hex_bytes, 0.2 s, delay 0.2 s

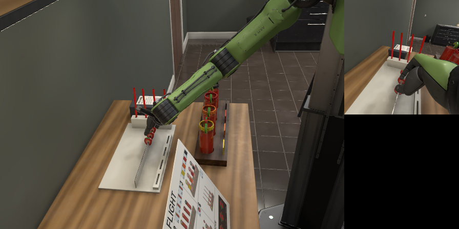R -137 702 978, -45 88 13, 18 -5 98, 9, tips 15 30 124, 15 64 125, 6 44 74, -10 40 66. Base. Camera 1644, -3 55 84, 100 6 0

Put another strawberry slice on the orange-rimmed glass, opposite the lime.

7AD7F38B77F77487F3E75800800800800800800800800800800800800800800800
